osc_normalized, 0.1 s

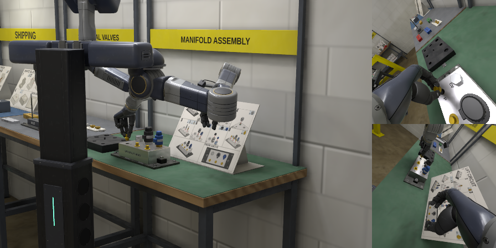R 374 -315 199, -1 0 -100, 59 81 0, 43, tips 15 18 124, 24 75 125, 6 76 125, -10 40 66, -22 39 59. L 451 119 108, 0 1 -100, -39 -92 -1, 6, tips 15 -35 125, 23 -56 125, 6 -56 126, -10 -42 57, -22 -41 51. Base. Camera -1443 -1138 571, 88 45 -18, 45 -89 0

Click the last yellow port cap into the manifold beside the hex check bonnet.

[0.001, 0.002, 0.000, 0.000, 0.000, 0.000, 0.12, 0.000, 0.000, 0.000, 0.000, 0.000, 0.000, 0.000, 0.000, 0.000, 0.000, 0.000, 0.000, 0.000, 0.000, 0.000, 0.000, 0.000, 0.000, 0.000, 0.000, 0.000, 1.00, 0.000, 0.000, 0.000, 0.000, 0.000, 0.000, 0.000, 0.000, 0.000, 0.000, 0.000, 0.000, 0.000, 0.000, 0.000, 0.000, 0.000, 0.000]
